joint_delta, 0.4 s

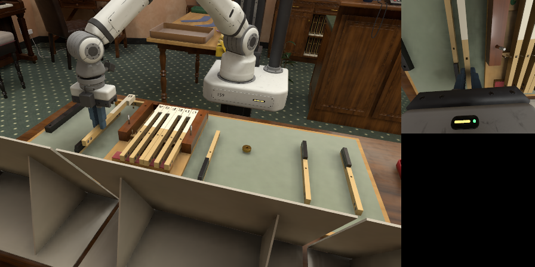R joints 30 45 79 0 56 -32, 610 -322 78, 0 0 -100, -3 100 0, 11. Torso joints 513. Base. Camera 1230 125 529, -81 -19 -55, -25 97 4

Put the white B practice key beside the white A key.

R452433533500534556489
